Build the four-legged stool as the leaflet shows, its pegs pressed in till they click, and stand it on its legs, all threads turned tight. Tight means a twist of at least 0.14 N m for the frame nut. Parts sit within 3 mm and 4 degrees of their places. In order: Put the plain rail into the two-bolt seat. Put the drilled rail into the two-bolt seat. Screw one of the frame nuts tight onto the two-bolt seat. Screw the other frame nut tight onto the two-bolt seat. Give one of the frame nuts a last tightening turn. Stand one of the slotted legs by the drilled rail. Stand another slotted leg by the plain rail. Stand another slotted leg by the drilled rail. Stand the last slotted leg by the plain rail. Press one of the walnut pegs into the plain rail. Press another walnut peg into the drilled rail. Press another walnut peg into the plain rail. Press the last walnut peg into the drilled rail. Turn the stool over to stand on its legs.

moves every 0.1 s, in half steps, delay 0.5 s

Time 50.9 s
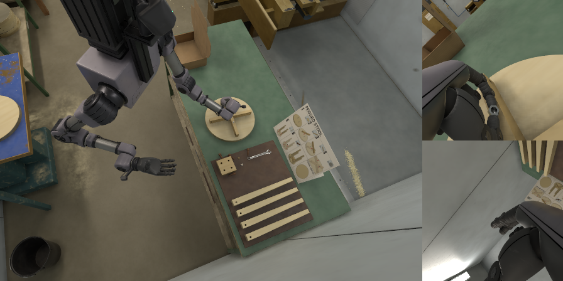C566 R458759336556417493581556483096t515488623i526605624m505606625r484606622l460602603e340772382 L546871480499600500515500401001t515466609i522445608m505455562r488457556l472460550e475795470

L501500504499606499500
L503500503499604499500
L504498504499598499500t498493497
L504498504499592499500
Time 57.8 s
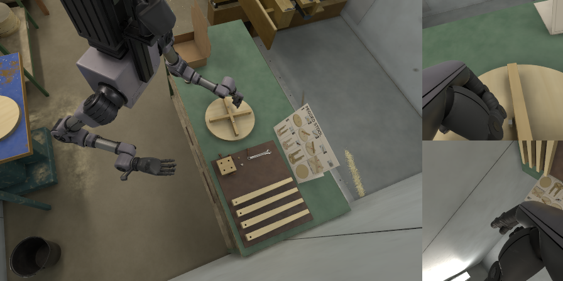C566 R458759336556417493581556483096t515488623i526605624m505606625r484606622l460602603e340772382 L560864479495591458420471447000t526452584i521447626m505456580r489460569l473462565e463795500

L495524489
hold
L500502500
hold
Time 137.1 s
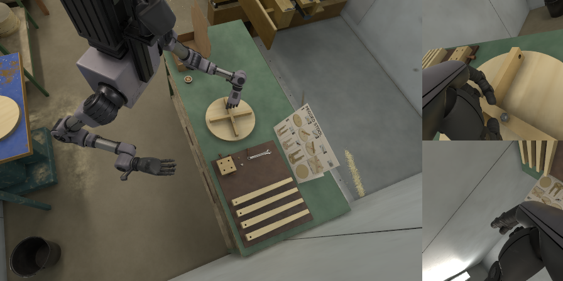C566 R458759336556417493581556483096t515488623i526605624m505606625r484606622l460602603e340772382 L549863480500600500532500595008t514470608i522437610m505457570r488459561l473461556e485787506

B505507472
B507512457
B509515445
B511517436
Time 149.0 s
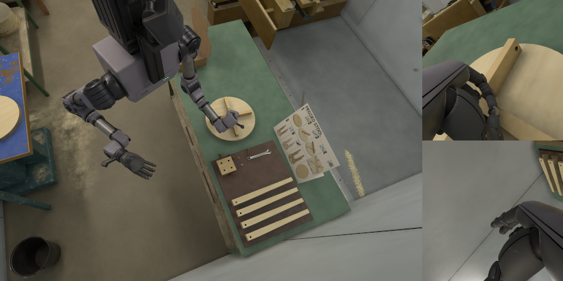C566 R434759334549417473568556453096t515488623i526605624m505606625r484606622l460602603e343772422 L555871452500600500463500407002t516466608i522444609m505455563r488457556l472460551e481799474

L500500500497604500500
L500500500499596499500
L500502500499590499500
L500502500499588501500
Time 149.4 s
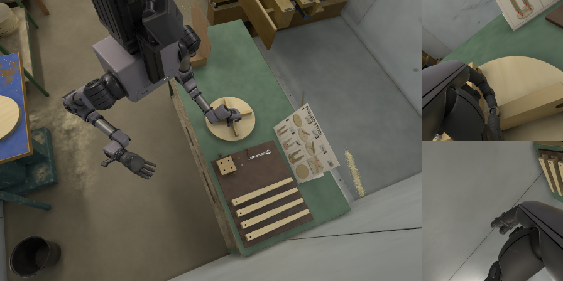C566 R434759334549417473568556453096t515488623i526605624m505606625r484606622l460602603e343772422 L556871453500600501407500463002t516466608i522444609m505455563r488457556l472460551e471796491

L500500500499586501500
L500500500499584501500
L499502499499588501500
L497502500500590503500
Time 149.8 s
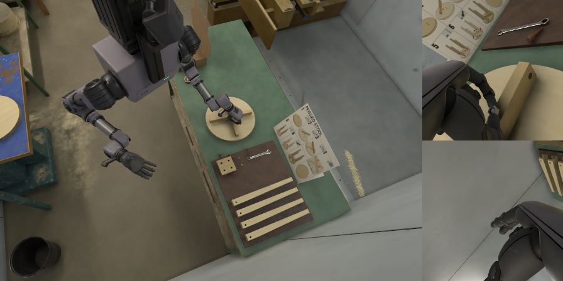C566 R434759334549417473568556453096t515488623i526605624m505606625r484606622l460602603e343772422 L556871452500600501408500540001t516466608i522444609m505455563r488457556l472460551e475790507

L497500500500602503500
L497500500500610503500
L497500500500612503500
L497500500500616503500
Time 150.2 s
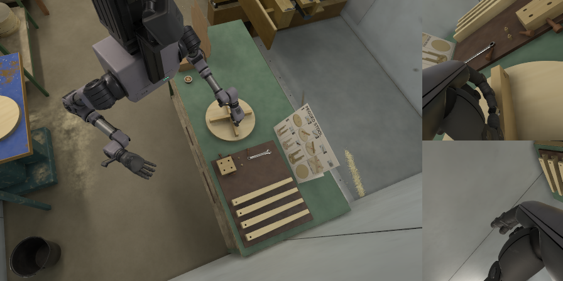C566 R434759334549417473568556453096t515488623i526605624m505606625r484606622l460602603e343772422 L557871452501600501451500587001t516465608i522443609m505455563r488457556l472460551e489785517

L496500501500614503500
L496500501501612501500
L494500503503614503500
L496500501503600503500
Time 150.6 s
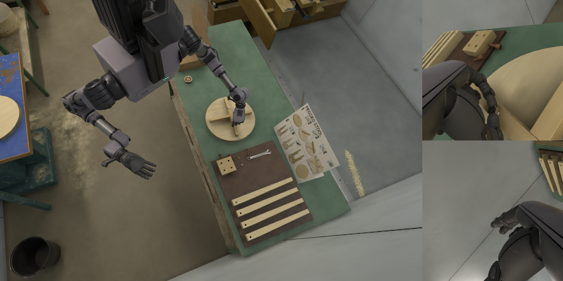C566 R434759334549417472568556453096t515488623i526605624m505606625r484606622l460602603e343772422 L556871451501600501523499597001t516465608i522443609m505455563r488457556l472460551e506783513

L497498503503558503500
hold
L500500503503502500500t501492496i499507496
hold
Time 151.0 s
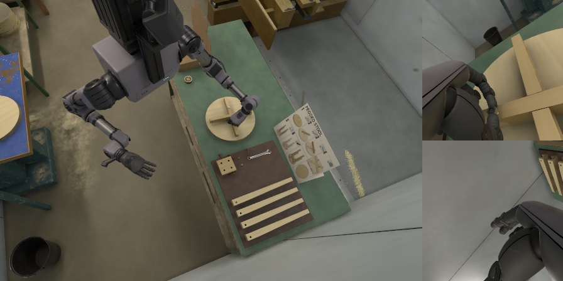C566 R434759334549417472568556453096t515488623i526605624m505606625r484606622l460602603e343772422 L556871450501600499589499545001t516465608i522443609m505455563r488457556l472460551e515789493

hold
L499498501500492500500t502495498i500505498
L501494501500480500500t501499500i500501500
L503496503500442500500t501500500i500499500
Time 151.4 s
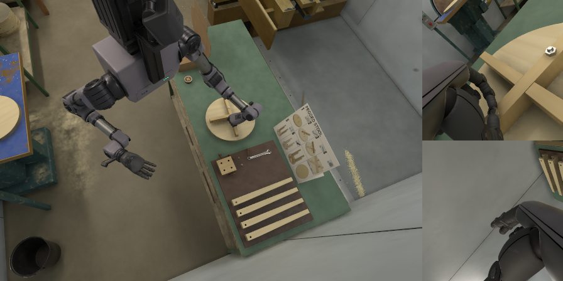C566 R434759334549417472568556453096t515488623i526605624m505606625r484606622l460602603e343772422 L555871450500600499600500500001t516466608i522444609m505455563r488457556l472460551e515792480

L504498501500402497500t501501499
L504498504499386499500t501501499i500499499
L504498501497380500500t500501500
L506498500497380500500t500503500i500497499
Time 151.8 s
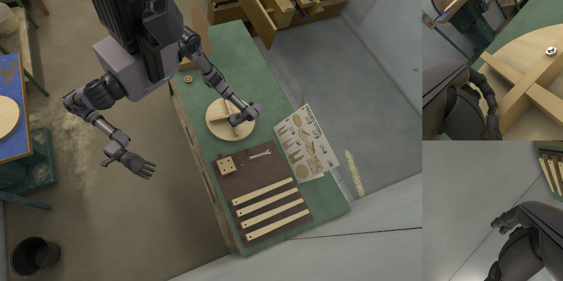C566 R434759334549417473568556453096t515488623i526605624m505606625r484606622l460602603e343772422 L555871450500600500600500503001t515466608i522444609m505455563r488457556l472460551e515792480

L506498500497382500500i500497499
L503498503496388499500t500501500
L500498503497396497500
L499500501497402497500
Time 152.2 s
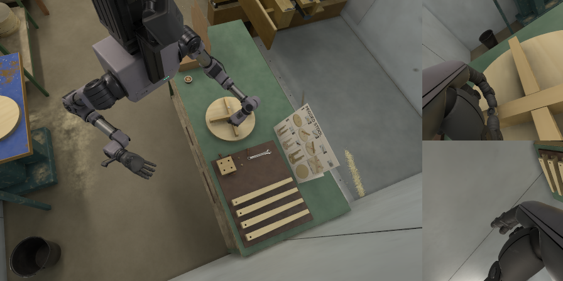C566 R434759335549417473568556453096t515488623i526605624m505606625r484606622l460602603e343772422 L556871451501600501580499560004t515467608i522442610m505455563r488457556l472460551e514788498

L499498501497410497500
L499498501497410497500i500501500
L499500499499414496500
L499500499500416497500i500502500
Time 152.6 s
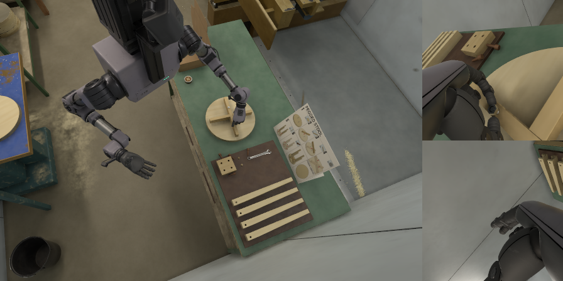C566 R434759335549417473568556453096t515488623i526605624m505606625r484606622l460602603e343772422 L557870452499600502505498600008t515470608i522438609m505455563r488457556l472460551e504782516

L497500500500410497500
L497500500500400497500i500501500
L496500499501390499500
L497500497501386499500
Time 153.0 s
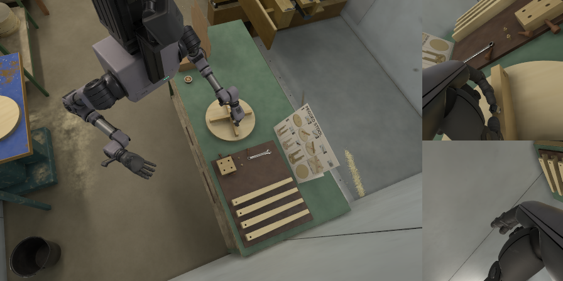C566 R434759335549417472568556453096t515488623i526605624m505606625r484606622l460602603e343772422 L556870453499600500438499579008t515469608i522437609m505455563r488457556l472460551e486786516

L497498497501384499500m500500501
L497498497501382499500i500499500m500501505r500502504l500501504
L497500494501382499500m500502507r500503506
L497502494503382500500m500501508r500503507l500501505
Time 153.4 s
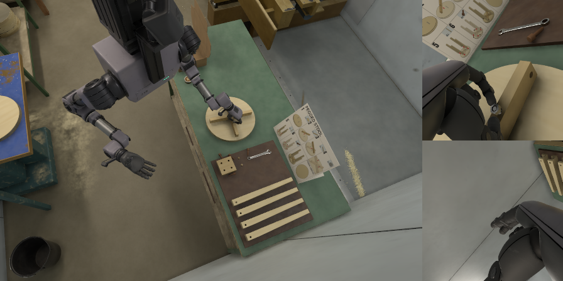C566 R434759335549417472568556453096t515488623i526605624m505606625r484606622l460602603e343772422 L556870453499600500402499522007t515469608i522439609m505455563r488457556l472460551e473791505

L499502496503386500500i500499500r500501505l500501504
L500500494504430501500m500500503r500500503l500501504
Lm500500502r500500502
L499500501501496501500
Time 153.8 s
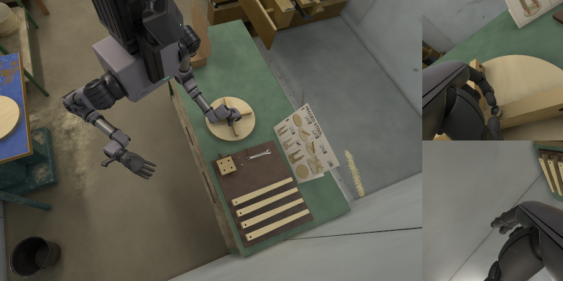C566 R434759334549417472568556453096t515488623i526605624m505606625r484606622l460602603e343772422 L555870453499600499421499439007t515469608i522439609m505455564r488458557l472460552e473797486

L500500500r500500501
Lt500498500i500501500m500500501r500500501l500500501
L500500500500506500500t500495500i499505500
L500500503500520500500
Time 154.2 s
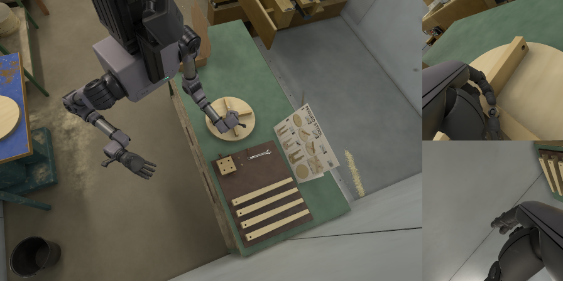C566 R434759334549417472568556453096t515488623i526605624m505606625r484606622l460602603e343772422 L555871452501600500483500402007t515469608i522438609m505457572r489460564l473462558e485799471

L501502504500560500500t500501500i499505500
L503502506500598500500i500505500
L500500506500614500500i500505500
L503498503499620499500t501497499i500501499
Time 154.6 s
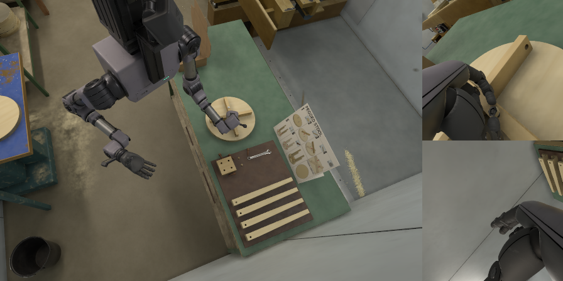C566 R434759334549417472568556453096t515488623i526605624m505606625r484606622l460602603e343772422 L555871452500600500484500401007t515469608i522438609m505457574r489460565l473462559e486799470

L504500499497620500500t501494498i500504497m500500497r500499498l500500498
L503500497497616500500t501491497i499507495r500500497
L501498496497614500500m500500497l500500497
L501498496497606500500t501493497i499509495m500500497r500500497
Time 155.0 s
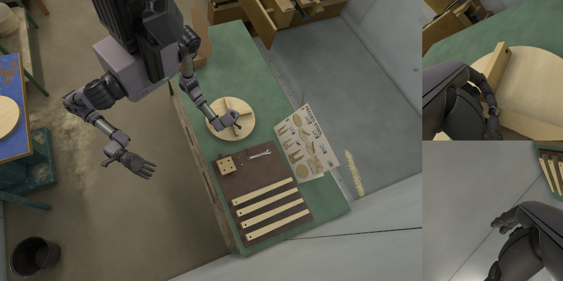C566 R434759334549417473568556453096t515488623i526605624m505606625r484606622l460602603e343772422 L555871453500600500445500416004t515469609i522443610m505457574r489460566l473462560e478799477

L500498494496598499500t501495498m500500497r500500497l500500498
L499498496496590499500t502495498m500500497l500500498
L497498497497586500500m500500497r500500497l500500498
L497498497499586501500m500500497l500500498
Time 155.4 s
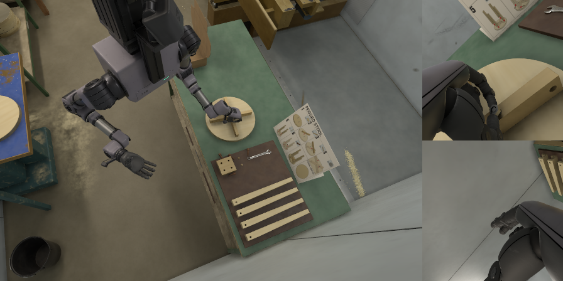C566 R434759335549417473568556453096t515488623i526605624m505606625r484606622l460602603e343772422 L556871453499600501400499491000t515465607i522443609m505457572r489460564l473462558e471794498

L497500497499588501500m500500497r500499497l500499498
L496500499499590501500m500500497l500499498
L493498498500594503500m500499498r500499498l500499498
L494498500500602503500m500499498r500499499l500499498
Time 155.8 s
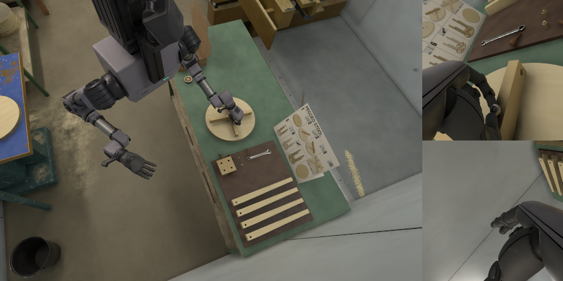C566 R434759335549417473568556453096t515488623i526605624m505606625r484606622l460602603e343772422 L557871452500600501421500561000t514464607i522444609m505457569r489460561l473462556e479789512

L494498500500612503500m500499499r500499499
L493498501500616503500m500499499r500498499l500499499
L494498503500620503500
L494498506501618501500
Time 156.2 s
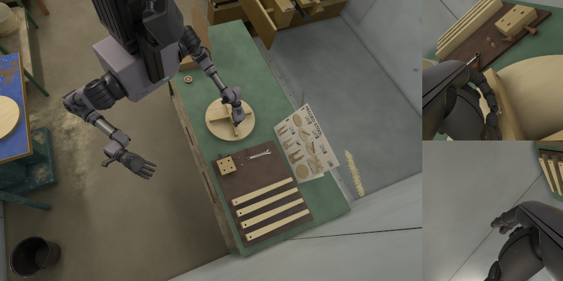C566 R434759334549417473568556453096t515488623i526605624m505606625r484606622l460602603e343772422 L557871451501600501475500597000t515463607i522444609m505457565r488459557l473461553e496783518

L496498507503618503500
L498498507503614503500
L500496503503574503500
hold
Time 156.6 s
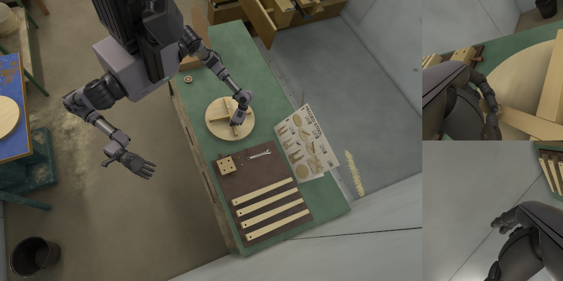C566 R434759334549417472568556453096t515488623i526605624m505606625r484606622l460602603e343772422 L556871450502600500554499584000t515464607i522444609m505455563r488458556l472460551e511785507

hold
L506498506501500499500
Lt502496498i500506496
Lt501498499i500503499
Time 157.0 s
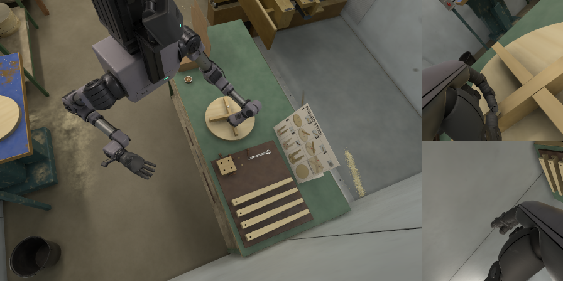C566 R434759334549417472568556453096t515488623i526605624m505606625r484606622l460602603e343772422 L555871450500600498599500511000t515464607i522444609m505455563r488457556l472460551e515791483

Lt500501500i500499500
hold
Lt500501500i500500499
Lt500501500i500500499
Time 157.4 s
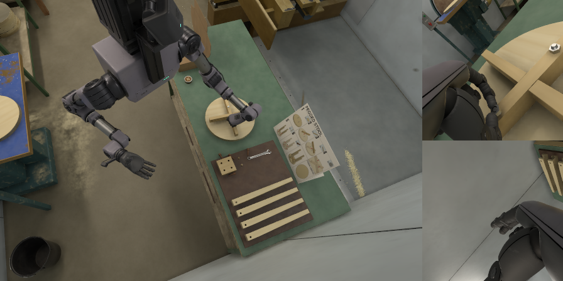C566 R434759334549417472568556453096t515488623i526605624m505606625r484606622l460602603e343772422 L554871450500600499600500500000t515464607i522445609m505455563r488457556l472460551e514792480

Lt500503500i500499499
Lt500506500i500497499
Lt500504500
Lt500501500i500498499
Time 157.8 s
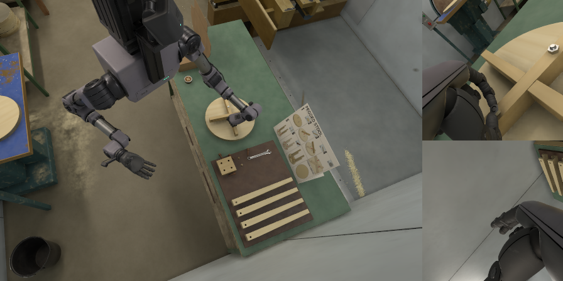C566 R434759334549417472568556453096t515488623i526605624m505606625r484606622l460602603e343772422 L555871451500600500600500500001t514465608i522442610m505455563r488457556l472460551e515792480

L500500500500498500500
L499498501500480500500i500501500
L498494507500454500500t501500500i500500501m500501504r500502504l500501503
L501496507500424500500m500502507r500503506l500501504
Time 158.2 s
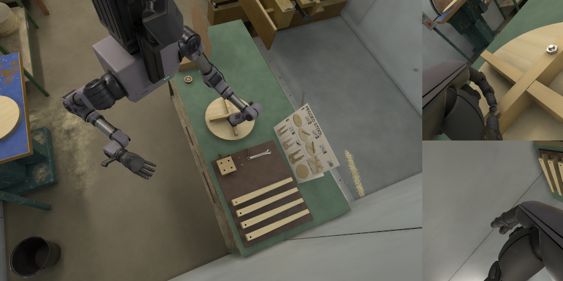C566 R434759334549417472568556453096t515488623i526605624m505606625r484606622l460602603e343772422 L555871451500600500600500500007t514469607i522439609m505455563r488457556l472460551e515792480

L503498503500400500500t501501501m500502507r500503507l500501504
L504500501499388499500m500500506r500501506l500501505
L503500503497386500500m500500505r500500504
L503498503497388500500r500500503l500501504
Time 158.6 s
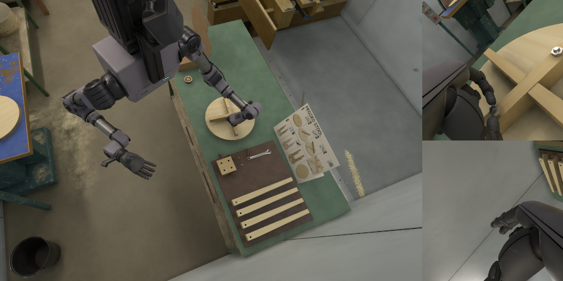C566 R434759334549417473568556453096t515488623i526605624m505606625r484606622l460602603e343772422 L555871451500600500599500511007t514469608i522438609m505455563r488457556l472460551e515791482

L501498504497388500500m500500502
L500500503497394497500
L500500503497398497500
L499498501497406497500
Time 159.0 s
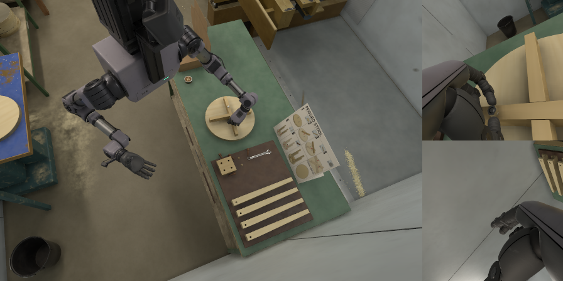C566 R434759335549417473568556453096t515488623i526605624m505606625r484606622l460602603e343772422 L556871452500600502565498576007t516470608i522438610m505457571r489460564l473461557e513787502

L499498501497414497500
L499500501499416496500
L496500501500414497500
L496500499500416497500
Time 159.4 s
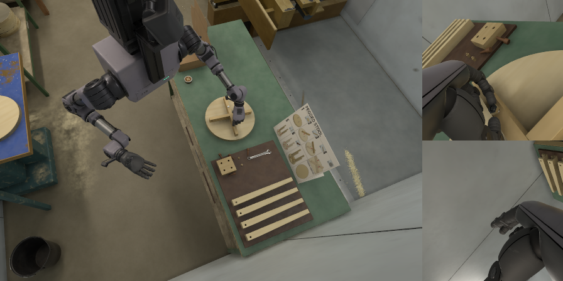C566 R434759335549417473568556453096t515488623i526605624m505606625r484606622l460602603e343772422 L556870453499600502488498599008t516470608i522437610m505457574r489460566l473462560e502781518

L497500500500414497500
L497500500500402497500
L497500500501390499500
L496500496501384499500
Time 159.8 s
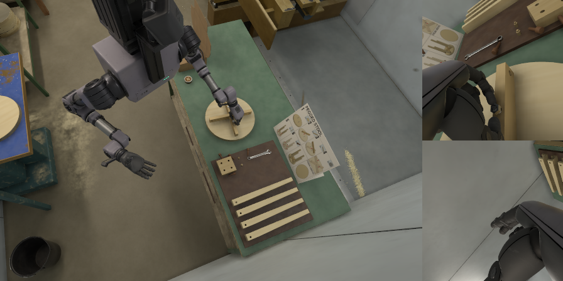C566 R434759335549417472568556453096t515488623i526605624m505606625r484606622l460602603e343772422 L556870454499600500429499571008t516470609i522437610m505457574r489460566l473462560e484785517

L496500496501388499500
L497500497501388499500
L497498497503386500500
L497498494503386500500
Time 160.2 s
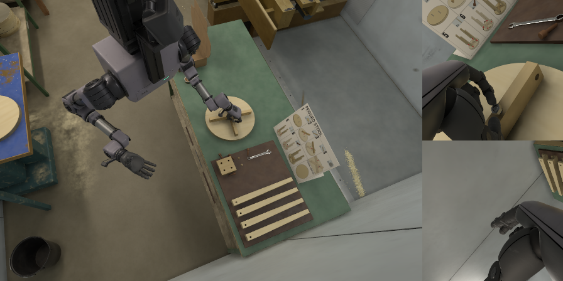C566 R434759335549417472568556453096t515488623i526605624m505606625r484606622l460602603e343772422 L555870455499600500400499507008t516470609i522438610m505457574r489460566l473462560e472791506

L499500493503388500500
L499502493503388503500
L500502494503398503500
L501500499503438503500
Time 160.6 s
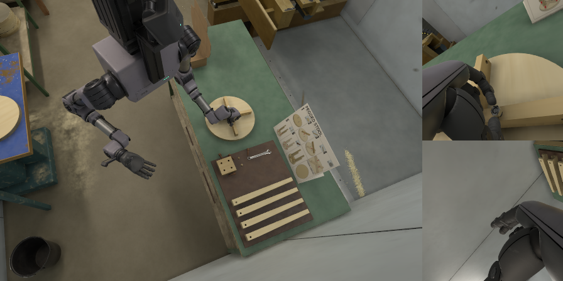C566 R434759335549417472568556453096t515488623i526605624m505606625r484606622l460602603e343772422 L554871454500600498430499429008t516470609i522438610m505457574r489460566l473462560e472797486

L500500500501478501500
hold
hold
hold
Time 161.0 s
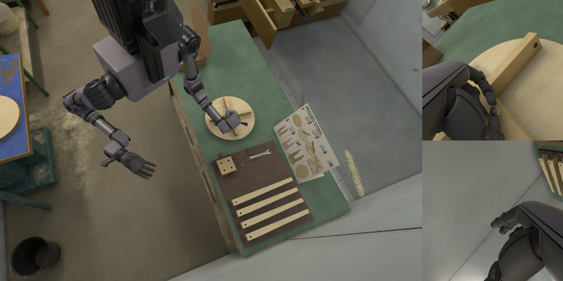C566 R434759334549417472568556453096t515488623i526605624m505606625r484606622l460602603e343772422 L554871453501600499506499400008t516470609i522438610m505457574r489460566l473462560e487799471

hold
L500500500500506500500t500496500i500504500
L500500500500514500500t500495500i500505500
L499500501500522500500t500500499i500505500
